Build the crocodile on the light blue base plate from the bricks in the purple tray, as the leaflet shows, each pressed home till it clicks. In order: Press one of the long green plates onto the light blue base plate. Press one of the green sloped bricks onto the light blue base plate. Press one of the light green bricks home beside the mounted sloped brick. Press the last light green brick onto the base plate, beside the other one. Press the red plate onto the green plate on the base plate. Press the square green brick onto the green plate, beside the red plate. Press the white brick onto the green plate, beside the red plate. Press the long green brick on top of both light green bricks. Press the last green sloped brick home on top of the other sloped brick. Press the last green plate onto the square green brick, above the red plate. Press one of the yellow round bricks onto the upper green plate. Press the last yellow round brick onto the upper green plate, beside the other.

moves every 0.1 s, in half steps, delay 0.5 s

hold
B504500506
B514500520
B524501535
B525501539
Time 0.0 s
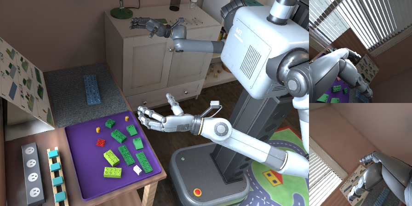C544 R500635515437495423425479563096t517487622i529606624m506607625r482607621e636652530 L517638393438497578578492562096t517513622i529394624m506393625r482393621e650654349

R492502493 L494504494 B518501527
L504498499
R512496508
hold
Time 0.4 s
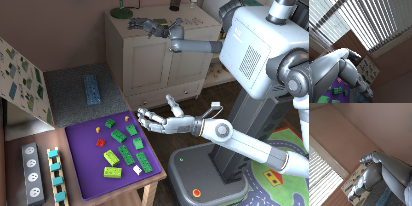C544 R493635507441495419422479559096t517487622i529606623m506607625r482607621e626652529 L516637386434497575575493566096t517513622i529394624m506393625r482393621e650654349

R501500503 L499500502
hold
hold
hold
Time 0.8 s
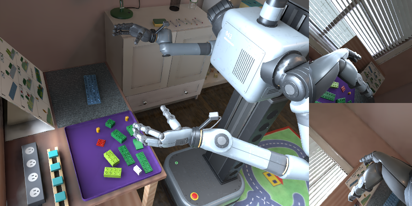C544 R485635498445495417419479554096t517487622i529606623m506607625r482607621e618652527 L514638378430497571571492570096t517513622i529394623m506393625r482393621e650654348

hold
hold
hold
Rm500499500
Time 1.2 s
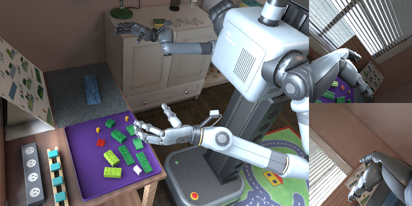C544 R485636499445496417419479555096t517487622i529606623m506607625r482607621e618652527 L513638379430497572572492569096t517513622i529394623m506393625r482393621e650654348

Rm500488501r501494501
Rm500457489r503467498
Ri500499500m500442465r505439475
Rm500455456r504445454
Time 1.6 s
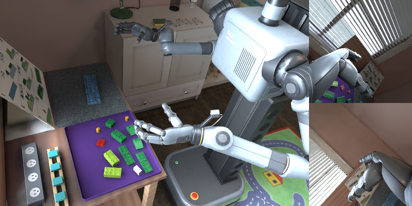C544 R485635499445495417419479555096t517487622i529606624m506607625r482607621e618652527 L514638379430497572572492569096t517513622i529394623m506393625r482393621e650654348

Rm500479465r502469451
Rr500491472
Rm500498493r500498491
Rm500499495r500500495
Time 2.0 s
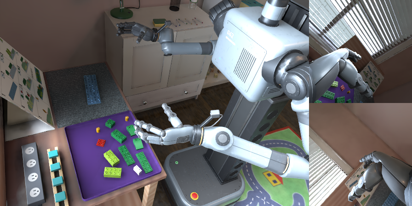C544 R485635499445495417419479555088t517487622i529606624m506577621r484585622e618652527 L514638379430497572572492569096t517513622i529394623m506393625r482393621e650654348

R499500491503494497500t500505501i499490501m500500497 L502500486500496500500
R498500474510484489500t500510502i498485502 L505500460500490500500
R497500453516476482500t500510501i499485501 L510500436500482500500
R495502427521474482500t500512500i499487500 L516498419500478500500
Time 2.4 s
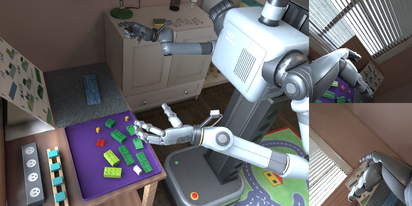C544 R485635499445495417419479555071t517487622i529605624m506544578r487540571e618652527 L514638379430497572572492569096t517513622i529394623m506393625r482393621e650654348

R493508407521474482500t500512500i499489500 L519498409500476500500
R493510394523474482500t500513500i499488500 L526500403500472500500
R494512391524474485500t500514500i500495500 L532502401502472501500
R493514393523474487500t500511500i500495500 L538500405502472501500e529502535
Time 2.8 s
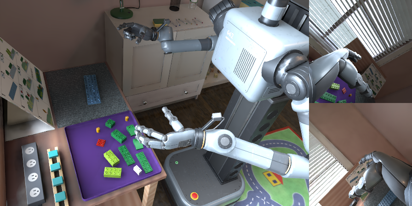C544 R485636495452503413414481547058t517494623i528593625m506544575r487540567e617648533 L515638373427498568568492573096t517513622i529394623m506393625r482393621e652654349

R493516393523474487500t500504500i499494499m500500499r500500499 L540498410500472500500e527500534
R493520393525472487500t500497500i500498500m500500499r500500499 L543500415499474502500e522502535
R494520397525474489500t500501500m500499500r500499500 L538500428499478502500e517504533
R494518410524478491500t500507499i499493499m500500499r500500499 L530500449500484500500
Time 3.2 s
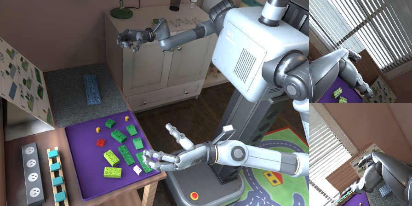C544 R484638474471523407404486526036t517509624i526579625m506544575r487540567e602636552 L520638352415498552552492585096t517513622i529394623m506393625r482393621e658654355

R493518418523480493500t500501500i500501500m500500501r500500501 L525500464500488500500
R491518424520482496500t500501500i500501500e395464466 L515500480502492501500
R491518424520482496500m500500501r500500501e409492457
R493522420520480496500e414510449
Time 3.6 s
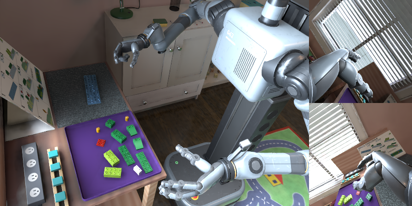C544 R484643447496543410400493501029t517514624i526575625m506544574r487540566e566619560 L530638331406498533533492594096t517513622i529394623m506393625r482393621e665654364

R495528406524476497500e409524432 L500500500
R496534396526474498500e405528416
R497538394528472499500e409522405
R496544396529472501500e418518397
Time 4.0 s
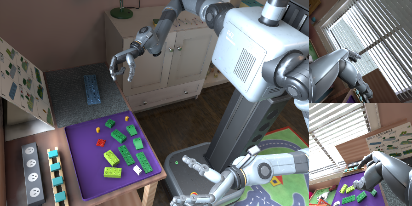C544 R483647432508555417401497489026t517517623i526574625m506544575r487540567e547611555 L534638325404498527527492596096t517513622i529394623m506393625r482393621e667654366

R497552400528472503500e428514392
R496562408526474504500e441510392
R497570425526474504500e457510402
R499570447523478506500e472510419
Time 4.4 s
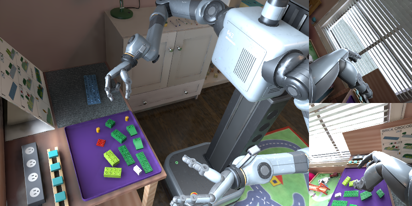C544 R483656409525570434405504468026t517517623i526575625m506544575r487540567e523616535 L533638325404497527527492596096t517513622i529394623m506393625r482393621e667654367

R499556472513488504500
R501540492
R501522503 L499498502
R499508504
